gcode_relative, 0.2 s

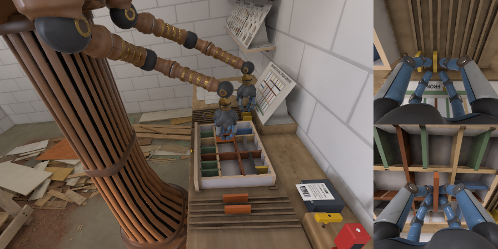R 538 51 127, -2 0 -100, 68 74 -1, 15, tips 0 -18 178, 18 2 178, 2 17 178, -17 -2 177. L 716 373 104, 0 -1 -100, -71 70 0, 34, tips 0 27 179, 27 0 179, 0 -27 179, -26 0 179. Base. Camera 456 -780 793, -12 82 -56, 99 5 -13

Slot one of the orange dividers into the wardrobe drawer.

T1 G91 G1 X0.1 Y0.5 Z-1.7 A0.0 B0.0 C0.0 S0.5
T2 G91 G1 X0.7 Y0.4 Z-0.8 A0.0 B0.0 C0.0 S34.5
